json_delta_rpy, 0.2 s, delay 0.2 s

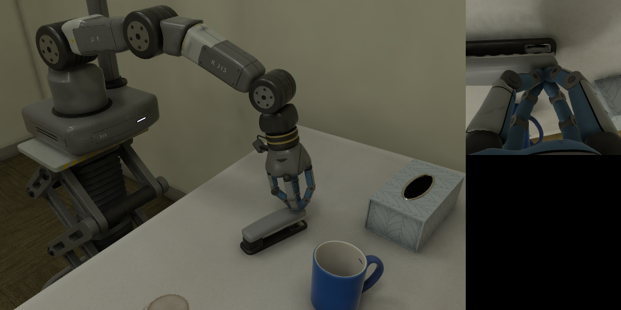R 606 76 61, 25 3 -97, 86 45 24, 1, tips 0 -7 123, 8 0 124, 0 8 124, -8 0 124. Camera 908 -479 528, -55 67 -50, 78 63 -3

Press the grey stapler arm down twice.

{"arm": {"position": {"x": 0.1, "y": -1.1, "z": 6.7}, "thumb": {"thumb_x": 0.0, "thumb_y": -0.7, "thumb_z": 1.4}, "ring": {"ring_x": 2.3, "ring_y": 0.0, "ring_z": -1.1}}}
